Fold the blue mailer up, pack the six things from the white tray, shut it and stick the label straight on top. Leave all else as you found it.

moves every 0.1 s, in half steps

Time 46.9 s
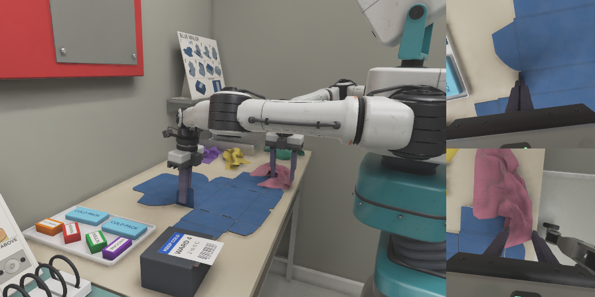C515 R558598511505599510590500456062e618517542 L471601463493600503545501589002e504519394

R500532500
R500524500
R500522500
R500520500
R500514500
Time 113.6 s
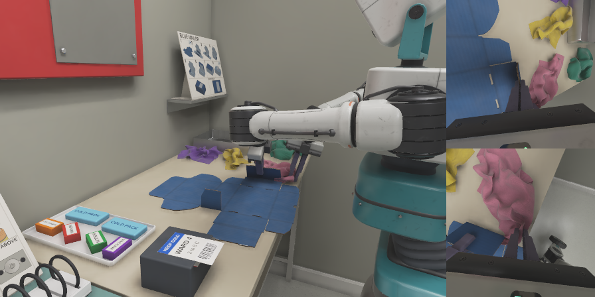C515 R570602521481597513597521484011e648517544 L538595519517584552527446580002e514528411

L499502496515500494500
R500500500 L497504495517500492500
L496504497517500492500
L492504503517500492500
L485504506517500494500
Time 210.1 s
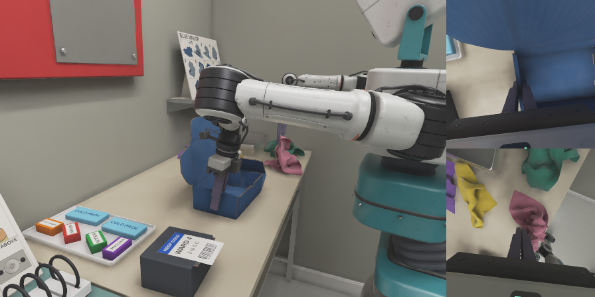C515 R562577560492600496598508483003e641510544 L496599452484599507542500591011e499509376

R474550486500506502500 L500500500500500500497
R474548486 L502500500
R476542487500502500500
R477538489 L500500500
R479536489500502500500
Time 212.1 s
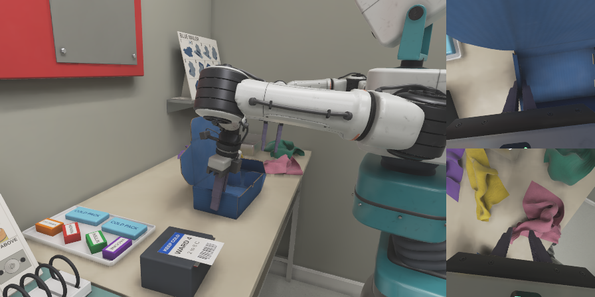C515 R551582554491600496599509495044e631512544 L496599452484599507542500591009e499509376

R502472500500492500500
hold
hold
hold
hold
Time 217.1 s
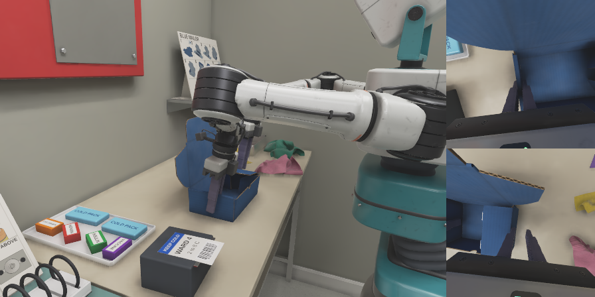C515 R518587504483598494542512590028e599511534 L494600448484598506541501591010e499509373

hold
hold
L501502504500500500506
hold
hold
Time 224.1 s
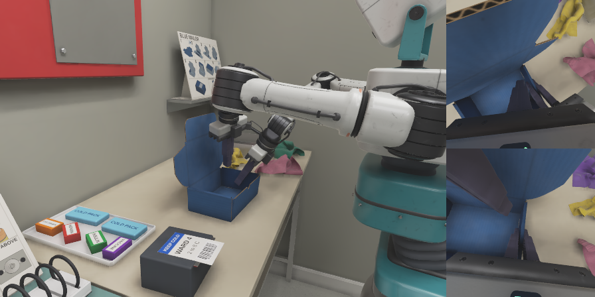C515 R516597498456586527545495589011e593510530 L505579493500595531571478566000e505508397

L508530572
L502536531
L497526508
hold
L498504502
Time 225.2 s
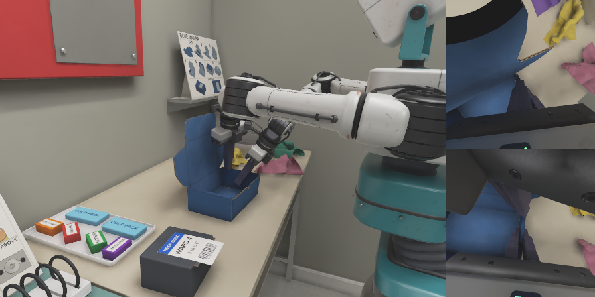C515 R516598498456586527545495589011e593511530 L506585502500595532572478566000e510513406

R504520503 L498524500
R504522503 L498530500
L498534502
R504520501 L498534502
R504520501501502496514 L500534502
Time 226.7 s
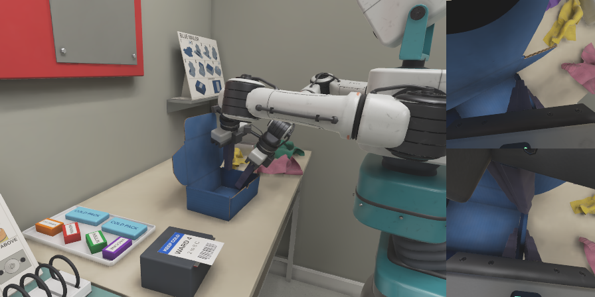C515 R517600498458586529545492589016e592512529 L506586503500594533572476566000e510514406

hold
R496502499500500500507
hold
R496504499
hold
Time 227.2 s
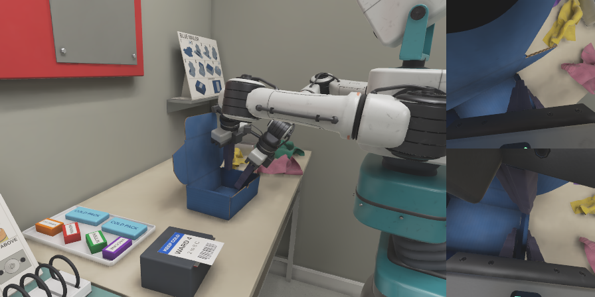C515 R516600497458586529545492589023e591512529 L506586503500594534572476566000e510514406

hold
hold
hold
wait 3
L498522498496502501500
L498506498496506501500
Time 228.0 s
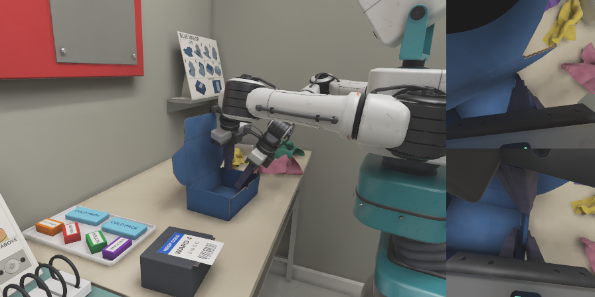C515 R516600497458586529545492589023e591512529 L506586503500594533572476566000e510514406

L498490500496508499500
R502494500 L497476490494504499522
R513470492 L497464437480482499500
R525448483 L494462380462460497540
R529436478 L488464355460454497539
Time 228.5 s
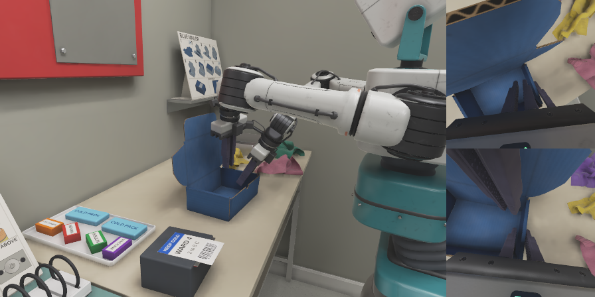C515 R519594496458586529545493589023e593508530 L505579489500598518564486576023e509507402

R533436480498500498504 L482470352464460497526
R545436498493500491500 L465480356478474501500e468466409
R558434520486502482500 L454488362491490505507e466474382
R569434542480504473500 L448492364499498506500e472484369
R577438555476504468503 L446494365501500506508e482496364
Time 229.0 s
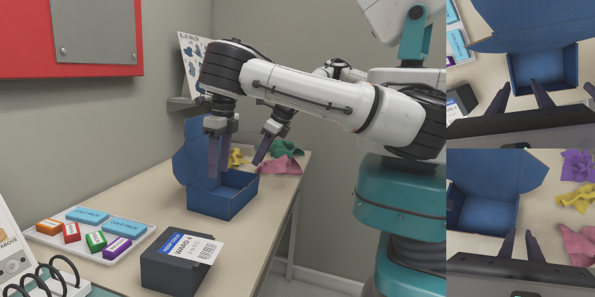C515 R533576498469593521545495589027e607498535 L496573451495600503547500588056e501498374

R580438562472502466500 L443494369501500506500e496498366
R575442557474502466500 L448494378501500506500
R546464535483502479500 L468496423
R516490512
L498502498
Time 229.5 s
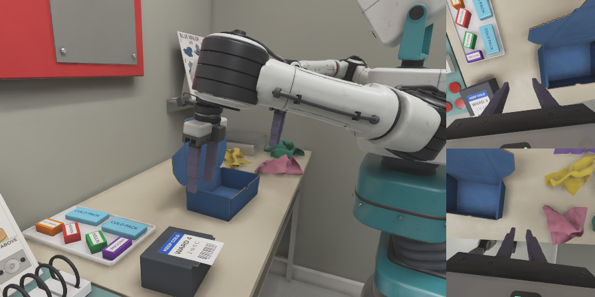C515 R547564509489599504546501589030e622496540 L486572426491599505547500588064e502499349

hold
R500500500
hold
hold
hold
hold
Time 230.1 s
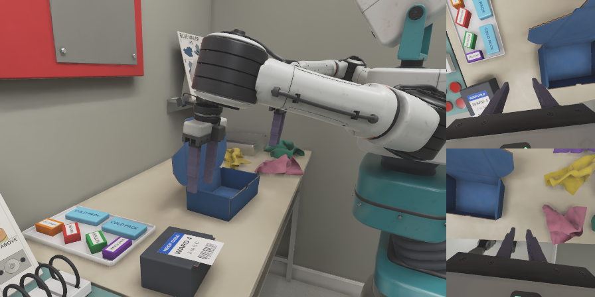C515 R548564510490599504546501589030e622496540 L486572426491600504547501588064e501499349

B504500500
B515500500
B526500500
R495504503500500498500 B528500500
B517500500
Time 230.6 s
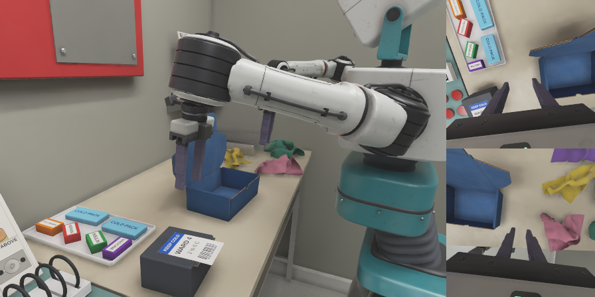C515 R538565516491599504547500589030e614496545 L477572432491600504547501588064e494499354

hold
hold
hold
hold
hold
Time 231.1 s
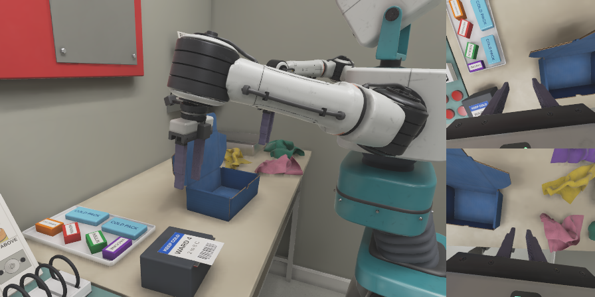C515 R539564515491599505546500589030e613496545 L478572432491600504547501588064e493499354

hold
hold
hold
L451510491499496496500
L404520481497492494500
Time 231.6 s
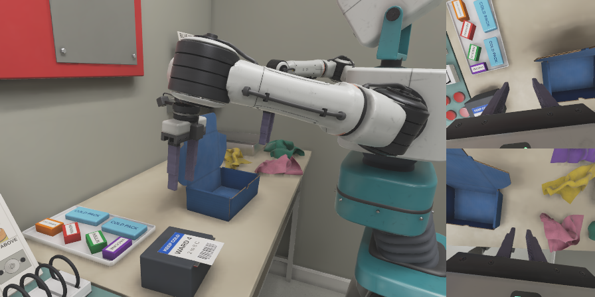C515 R539564515490599505546500589030e613496545 L474573431492600504546500589064e493500355

L386524476497492494500
L386524478497492494500
L390522479497490494500
L398526480497492495500
L426536484498494498500
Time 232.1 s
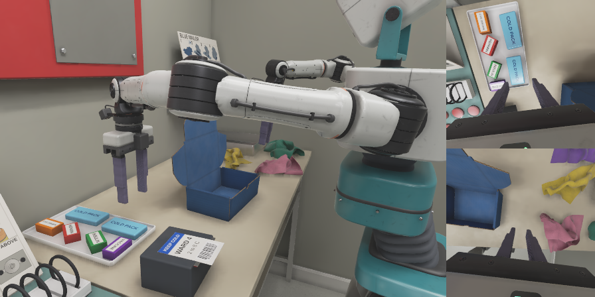C515 R539564515490599505546500589030e613496545 L442580424500600500538500592064e490507365

L453542489
L476528495500498502500
hold
hold
hold
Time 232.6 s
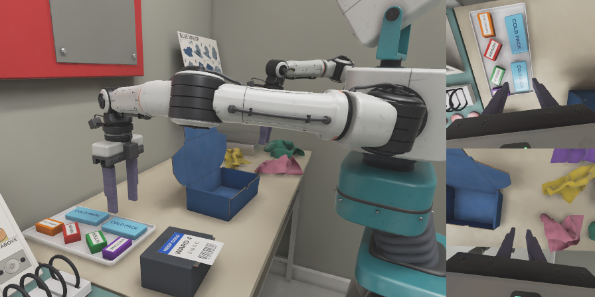C515 R539564515490599505546500589030e613496545 L438585423500600500537500593064e489510369

hold
L498524502
L495548503
L495556503500502500500
L495552503
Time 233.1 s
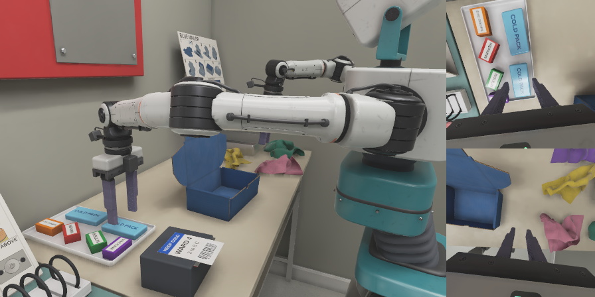C515 R539564515491599505546500589030e613496545 L437595423500600500538500593064e489514371

L498544502
L500534500
L500520498
L500510500500500500485
hold
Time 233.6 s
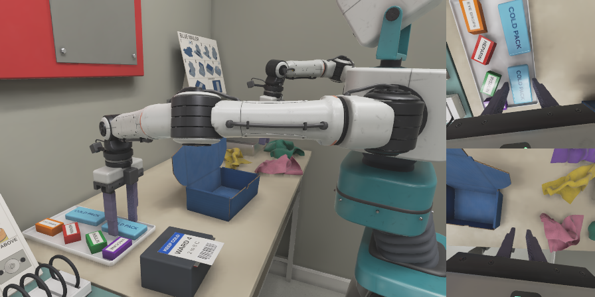C515 R539564515490599505546500589030e613496545 L436601423500600500538500593064e489518372

hold
hold
L500500500500500500491
hold
L500494500
L500466500
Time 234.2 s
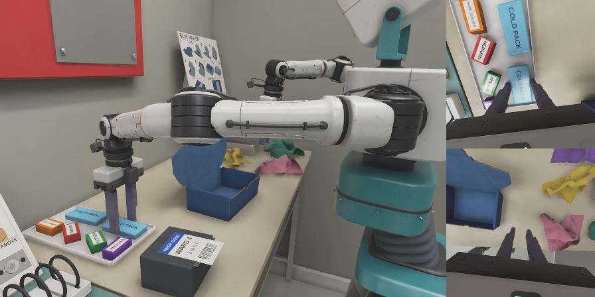C515 R539564515491599505546500589030e613496545 L437600423500600500538500593054e489518372

L500434500e501458494
L510404499e502444484
L526394502500502500500
L564424503500504500500
L600462506498506498500
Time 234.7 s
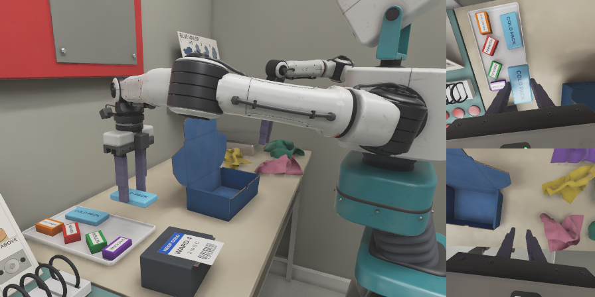C515 R539564515491599505546500589030e613496545 L447578424499600500539500592054e490506364

L618484508498508498500
L627492516500508498500
L627498532501506496500
L620498549501506496500
L607500573e497486554
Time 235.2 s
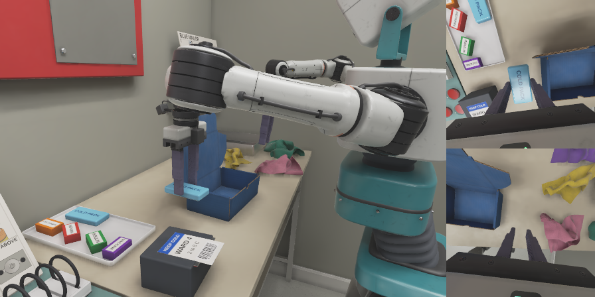C515 R539564515491599505546500589030e613496545 L480576433499600500545500589054e491502358

L592500593500502498500e498482587
L578502608e502492605
L565502616e510498616
L558502619e520500618
L558502619e530504617
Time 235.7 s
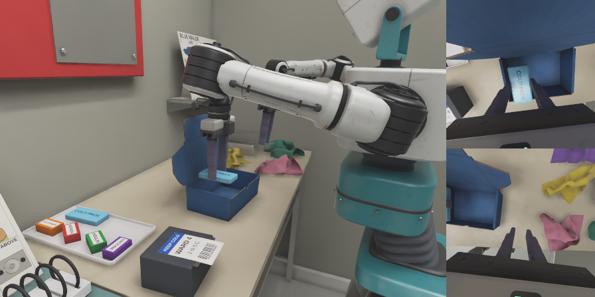C515 R539564515491599505546500589030e613496545 L499577464500600499546501589054e493500387

L558502619e540508617
L555502617
L536500578
L514500528
hold
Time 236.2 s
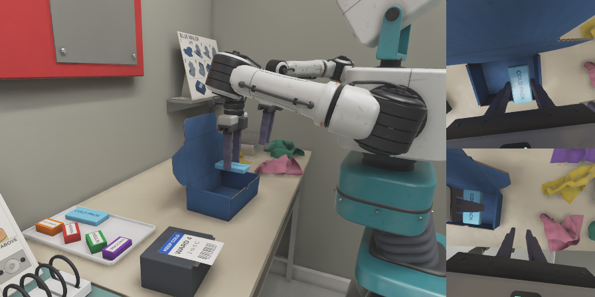C515 R539564515490599505546500589030e613496545 L509577484500600500546500589054e502502410

hold
hold
hold
hold
L498538500
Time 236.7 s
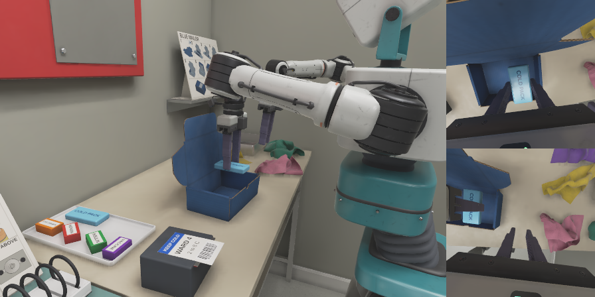C515 R539564515490599505546500589030e613496545 L508578484500600501546499589054e502502410

L498578502
L500594502
L500584500
L500562498
L500538500
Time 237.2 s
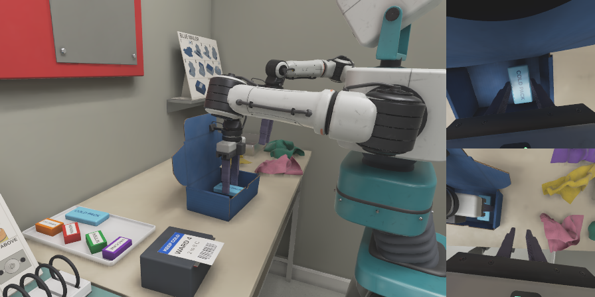C515 R539564515491599505546500589030e613496545 L508599484500600500546500589054e502513411

L500520500
L502510500500502500514
L502504500500502500512
L500500500500500500500
hold
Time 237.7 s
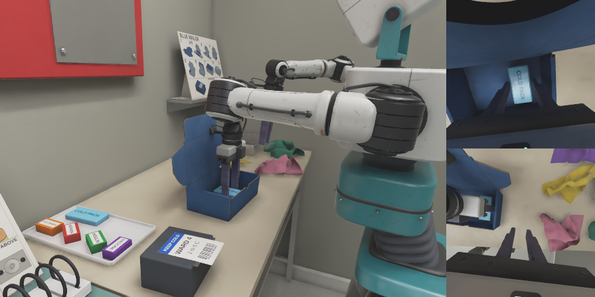C515 R539564515490599505546500589030e613496545 L508602484500600500546500589066e502515412

hold
hold
L500490500
L500444500
L497396495
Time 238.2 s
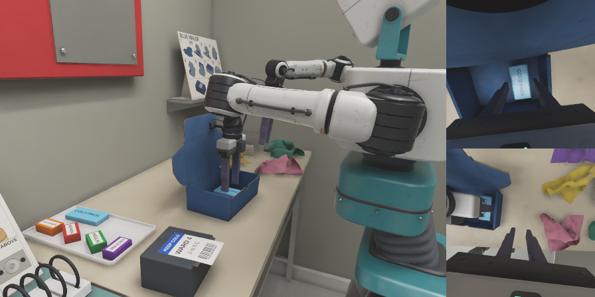C515 R539564515491599505546500589030e613496545 L508593484500600500546500589066e501512411

L484392468
L471416435500500500503e471444429
L455452405e464458408
L445484385
L442498379498500498497
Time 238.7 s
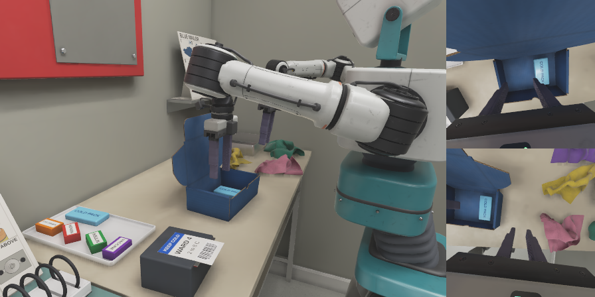C515 R539564515490599505546500589030e613496545 L497577462500600501546499589069e494500390

L440498379498500500495
L436500382
L426500391498498502505
L405502412501496508500e504504414
L386502436504496515500e506502438
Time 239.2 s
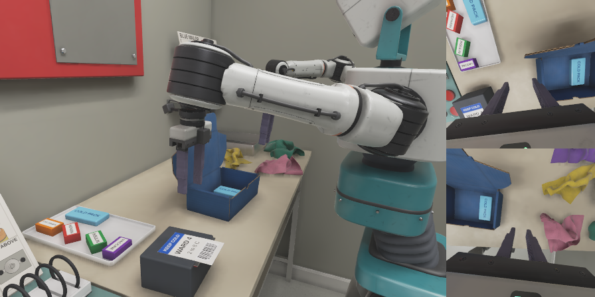C515 R539564515490599505546500589030e613496545 L476577433495600503545500589064e491501360

L371504468505494519500
L365504496507494521500
L363506513509492523500
L362506521511492526500
L361506525511492526500
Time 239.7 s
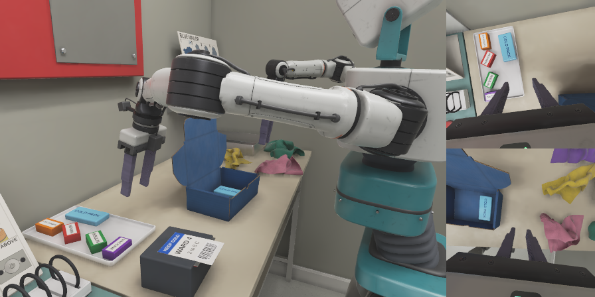C515 R539564515490599505546500589030e613496545 L438578433475596510538501592064e491505359

L361504527511492526500e495514548
L365504528511494526500
L371506525511494526500
L401522519509494521500
L436534513506496515500
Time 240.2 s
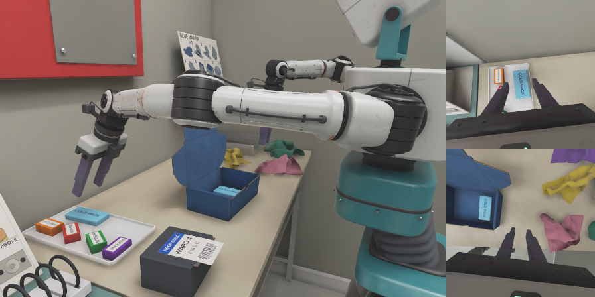C515 R539564515490599505546500589030e613496545 L407582438457589515533500594064e489512375

L468524510
L491508507
L499502504502500502500
hold
hold
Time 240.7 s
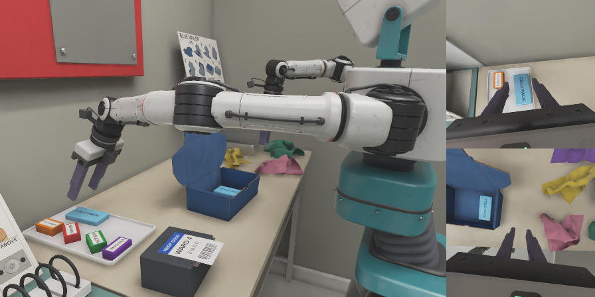C515 R539564515490599505546500589030e613496545 L404584438454588516532500595064e490515377

L502500502
hold
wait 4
L500498502
hold
hold
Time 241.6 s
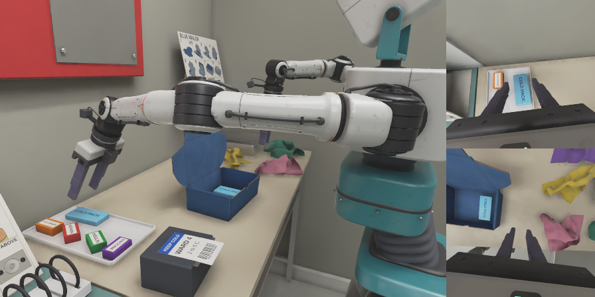C515 R539564515490599505546500589030e613496545 L404583439454588516532500595064e490514378

hold
L500524500
L500548500
L500558500
L500554500
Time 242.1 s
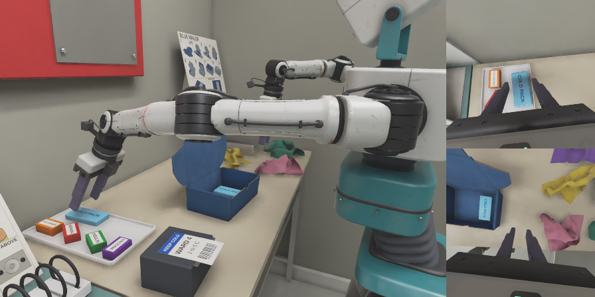C515 R539564515490599505546500589030e613496545 L404593439455588516533500595064e490519379

L500544500
L500532500
L500520500
L500510500500500500485
hold
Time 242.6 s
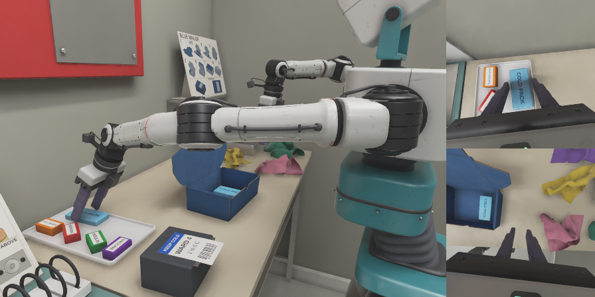C515 R539564515490599505546500589030e613496545 L404600439454588516532500595064e490523380

hold
hold
hold
hold
L500494500500500500492
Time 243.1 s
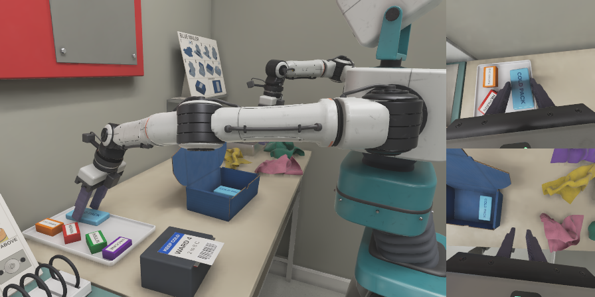C515 R539564515490599505546500589030e613496545 L404600439454588516532500595054e490523380

L500464500500500500492
L502428498
L518398498
L537394493500502500500
L566428487500504500500
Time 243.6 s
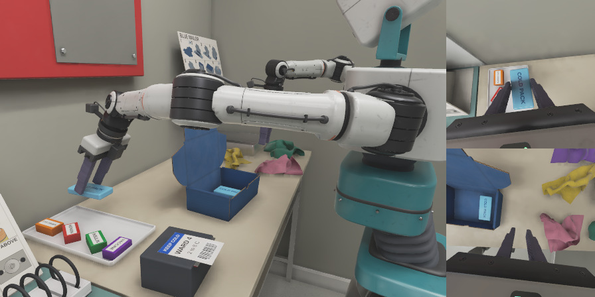C515 R539564515491599505546500589030e613496545 L408580438454587516533500594054e489511372

L593472483500506498500
L612494481500506498500e509472420
L628500477500508498500e515472421
L638502477498508498500e516484429
L641502475498508498500e517492438
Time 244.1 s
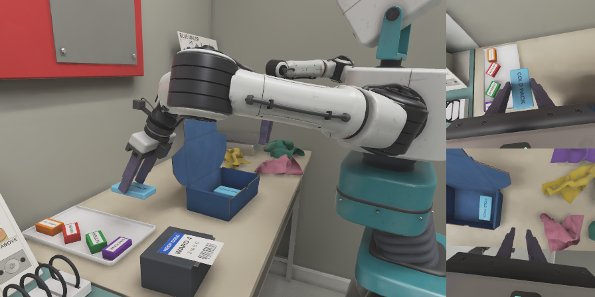C515 R539564515491599505546500589030e613496545 L440576433454587519539500592054e493504350

L640502479500508498500e517492450
L644504483498508498500
L641504503498506498500
L631502534498506498500
L616506568
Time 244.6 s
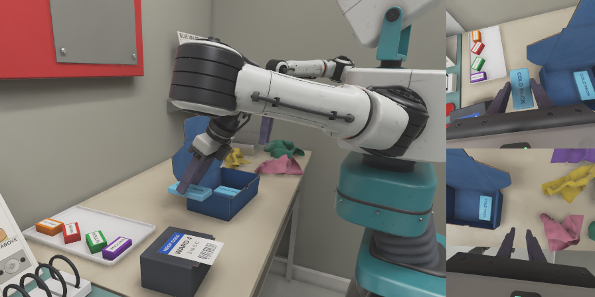C515 R539564515491599505546500589030e613496545 L480576436456587522545501589054e494501347

L591506601500504498500
L572504621e492486648
L561504628e508490650
L546502603
L523502552
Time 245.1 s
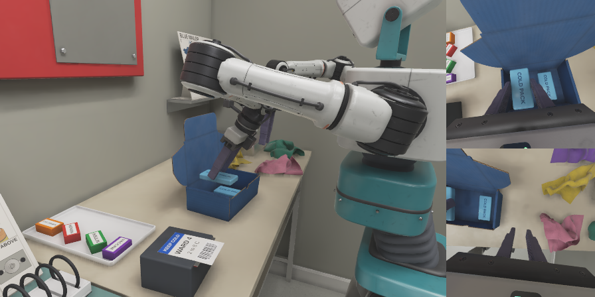C515 R539565515491599505546500589030e613496545 L496577464456587521546501589054e493499384

hold
hold
L500500500
hold
hold
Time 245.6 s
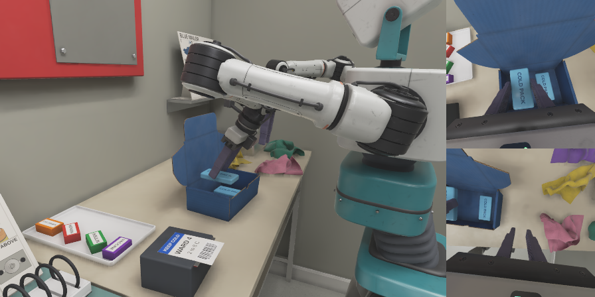C515 R539564515490599505546500589030e613496545 L497577466457587523546500589054e493499386

hold
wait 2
L500536500
L500572500
L500584500500500500500
L500578500
